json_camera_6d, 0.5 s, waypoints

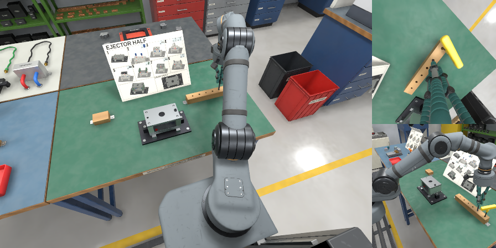R 186 -236 948, 7 54 84, 99 -15 2, 12. Base. Camera 749, 0 -57 -82
{"arm": {"position": [0.186, -0.236, 0.948], "rotation": [-0.139, -0.826, 0.547, 0.988, -0.152, 0.020], "gripper": 0.012}, "base": [0.000, 0.000, 0.000]}

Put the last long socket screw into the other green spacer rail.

{"arm": {"position": [0.161, -0.254, 0.895], "rotation": [-0.372, -0.765, 0.526, 0.926, -0.341, 0.160], "gripper": 0.007}, "base": [0.000, 0.000, 0.000]}
